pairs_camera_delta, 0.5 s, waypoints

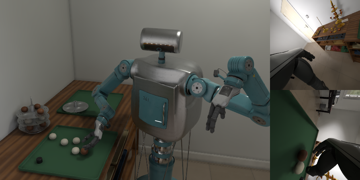R -269 291 1314, -80 60 -7, 35 36 -86, 49, tips 15 15 125, 21 79 126, 4 79 126. L 297 116 889, -2 92 38, 65 -28 71, 96, tips 15 12 123, 21 -106 124, 4 -106 125. Base. Camera 841, 2 -92 -38

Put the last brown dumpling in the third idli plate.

R: position x=-1 y=+32 z=+13 rotation rx=+0.0 ry=+0.1 rz=+0.0 grip=-9 thumb thumb_x=+0 thumb_y=+6 thumb_z=+0 index index_x=+0 index_y=-6 index_z=+0 middle middle_x=+0 middle_y=-5 middle_z=+0 | L: position x=+0 y=+0 z=+0 | base forward=+0 left=+0 turn_left=+0.0
